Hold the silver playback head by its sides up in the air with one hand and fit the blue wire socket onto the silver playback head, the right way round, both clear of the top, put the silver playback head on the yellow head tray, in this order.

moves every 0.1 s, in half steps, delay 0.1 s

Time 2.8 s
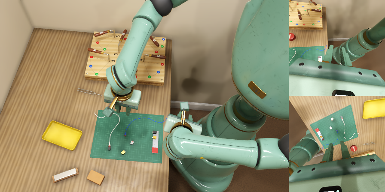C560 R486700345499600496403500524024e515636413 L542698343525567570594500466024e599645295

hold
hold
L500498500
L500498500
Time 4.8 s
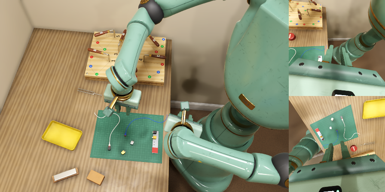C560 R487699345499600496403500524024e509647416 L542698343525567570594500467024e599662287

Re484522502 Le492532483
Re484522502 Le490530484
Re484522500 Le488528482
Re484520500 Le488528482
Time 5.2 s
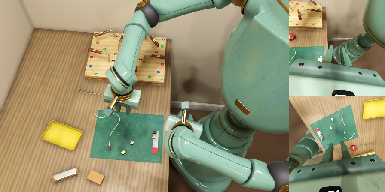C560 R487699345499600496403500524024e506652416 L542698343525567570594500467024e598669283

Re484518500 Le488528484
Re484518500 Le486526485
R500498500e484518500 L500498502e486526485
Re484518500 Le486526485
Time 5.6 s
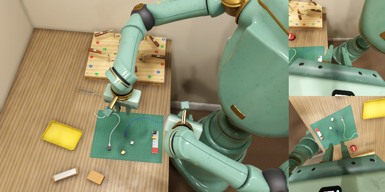C560 R487699345499600496403500524024e503656416 L542698343525567570594500467024e596675279

Re483516498 Le484526485
Re483516498 Le484526483
Re483516498 Le484526483
R500500500500498500500e483516498 Le484524483
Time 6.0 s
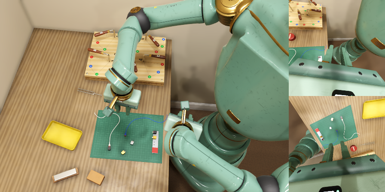C560 R487699345499600496403500524024e499660416 L542698343525567570594500467024e593681276

Re483514498 Le482524485
Re483514498 Le482524485
Re483514498 Le482524485
Re483512498 Le480522486
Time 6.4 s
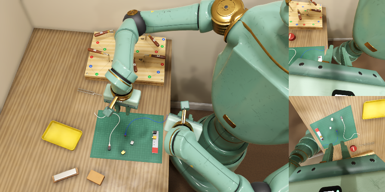C560 R486699345499600496403500523024e496663416 L542698343525567570594500467024e589686272

Re485512495 Le480522486
Re485512497 L502500502e480522486
Re485512495 Le480522486
R500500502e485512495 Le479520488
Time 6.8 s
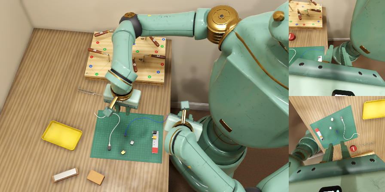C560 R487699345499600496403500523024e492666416 L542698343525567570594500467024e585691269

Re487512495 Le479518490
Re489508496 Le482516492
Re491506496 Le486514493
Re493506495 Le489510494
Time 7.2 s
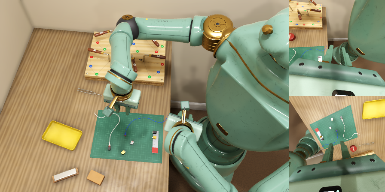C560 R487699345500600496403500523024e490668415 L542698343525567570594500466024e581695266

R500502500502500502500e493506495 Le489510494
Re493504495 L500502500e489510494
R502500500500500500500 Le491508496
hold
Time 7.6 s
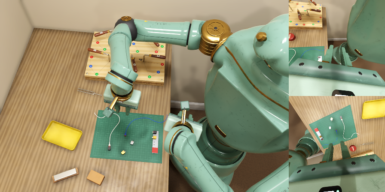C560 R486700345499600497403500523024e488669414 L542698343525567570594500466024e578697265

Re498504498 Le496504499
R500502500
R500502500
hold
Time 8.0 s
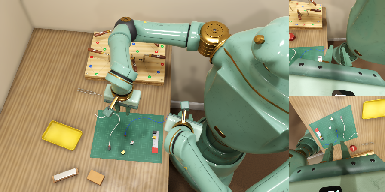C560 R486700345499600497403500523024e488670414 L542698343525567570594500466024e577698264

hold
hold
hold
R500502500
R500508500e497494505 L500508500e497498488
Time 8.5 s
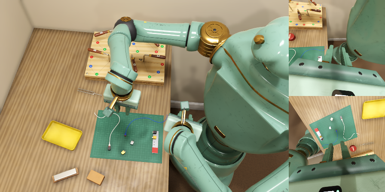C560 R486700345499600497403500523024e488670414 L542698343525567570594500466024e577698264

R500520500e493492508 L500520500e495500477
R500534500e492502508 L500534498e492510473
R500544498502500498500e491516506 L500542498502500498500e492522475
R500552500e491524504 L500550500e493530477
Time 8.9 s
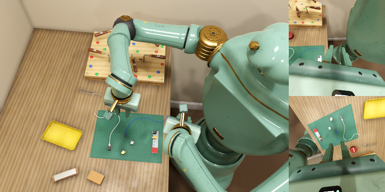C560 R486706345499600497403500523024e487670416 L542704343525567570594500466024e577699261

R500550500e491530506 L500552500e492536481
R500544500e491532504 L500544500e490536484
R500538500e490530502 L500536500e489534486
R500538502e490530502 L500538500e489534486
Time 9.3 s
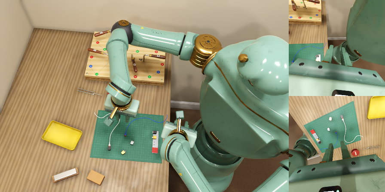C560 R486716345500600497403501523024e485676416 L542714343526566570594499466024e575706256

R500540502e490532502 L502542500e489536486
R500538500e490532500 L502538500e487536487
R502536500e490534500 L500536500e485536487
R502540502e490536500 L500540502e485538487
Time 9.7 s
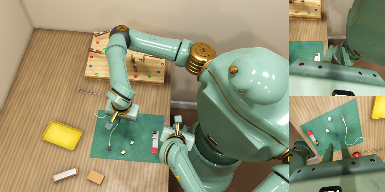C560 R486724345500600497403501523024e482683417 L542722343526566570594499466024e572713253

R500540502e490536500 L502542502e487538487
R500540500e490534500 L502540500e487536487
R502536500e490532500 L502536500e485534487
R502536502e490534500 L502536502e482534485
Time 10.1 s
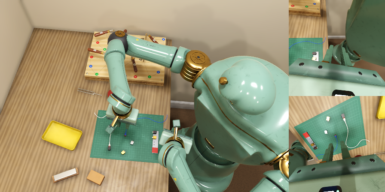C560 R486734345500600497403501523024e480690417 L542732343526566570594499466024e569721251

R502534502e490534500 L502536502e480532486
R502526502e490530500 L500528502e478526484
R502514502498500502500 L502516502498500502500e485510489
R502502502 Le494498493
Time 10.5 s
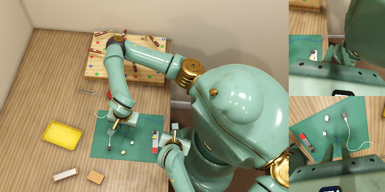C560 R486740345500600497403501523024e478697417 L542738343526566570594499466024e565728247

hold
L502500502
R500504500
hold
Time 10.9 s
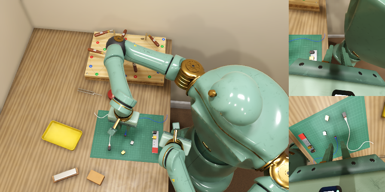C560 R487740345499600496403500523024e478698417 L542739343525567570594500466024e564727247

R500504502 L494500499
R500516502 L474504493
R500528500 L450506488
R502530500502502500500 L429508485
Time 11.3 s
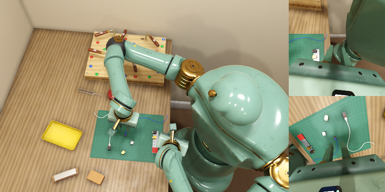C560 R486742345499600496403500523024e478699417 L538739342525567570594500466024e564727247

R502524500 L417510484
L410512483
R500502502 L408512481
L410512481
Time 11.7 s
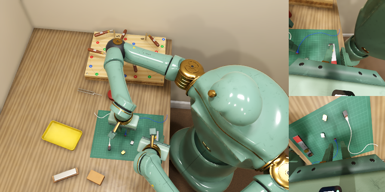C560 R487747345499600497403500524024e477701417 L523741339526567570594499466024e559726253

L410512481500498502500
L412510483
L420508483
L435508486
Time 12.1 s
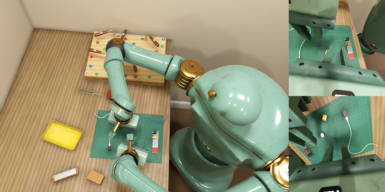C560 R486747345499600497403500524024e477701417 L503744335526566570594499466024e553722263

L457506491
L479502497
hold
hold
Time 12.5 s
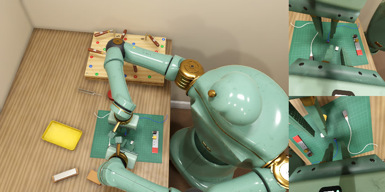C560 R486747345499600497403500524024e477701417 L493745333526566570594500466024e548718272

hold
hold
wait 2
R506516501500494500497 L508514510500504500500
R508532500500490500500 L514528517500506500500
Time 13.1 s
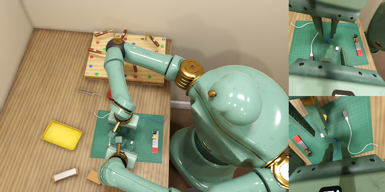C560 R486747345499600497403500524024e477701417 L493745333525567570594500466024e548718272

R508538500 L512536516
R504534501500496500500 L506534507
R502524502 L502524502
R502512502 L502512502
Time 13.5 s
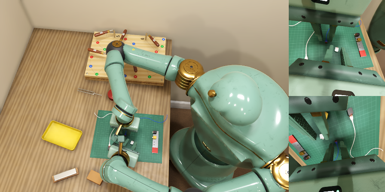C560 R488754345499600498402500519021e477705417 L495752335527567570593500464024e549722273

R502504500 L502504502500502500500
hold
L500498500500500500500
hold
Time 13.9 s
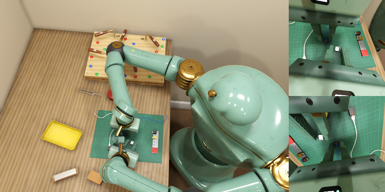C560 R488756345499600498402500519021e477706418 L496754336528566569593500463024e549723274

hold
hold
R502498502
L502498500
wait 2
R500502500 L502502502
R500504500500500500479 L502506502500500500476
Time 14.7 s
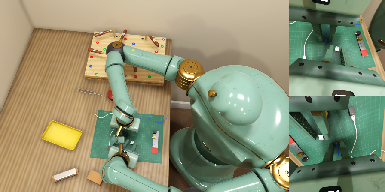C560 R488756346499600497402500519021e477706418 L496754336527566570593500464024e549723274

L500504500
hold
hold
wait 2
L500482500500496500500
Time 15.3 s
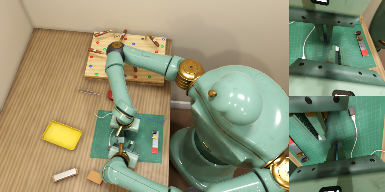C560 R488756345499600498402500519008e477707418 L496755336528566570593500463011e549724274

R502496500 L498460500500492500500
R500478500 L493440497500486500500
R498456498500496500500 L488432492500478500500
R486438491500488500500 L483440487500472502500e511474459
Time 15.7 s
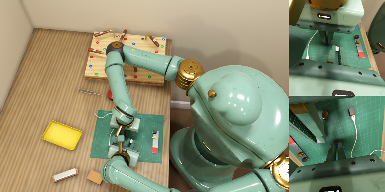C560 R488755345499600497402500519008e477706417 L495747335523566571595499469011e549721271

R471430480500480500500 L480456486502468502500
R457436471500472500500 L478466482502468500500
R452448468500470502500 L477472480502468500500
R459464472500476502500 L478474482500468500500
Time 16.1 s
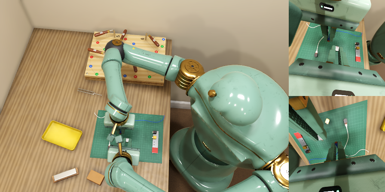C560 R483742342500600497400500508008e476700413 L491738333509566574599500489011e552717263

R471474480500482502500 L480478484500472502500
R481484490500488502500 L488486490500484502500
R490492494
R498498498500498500500
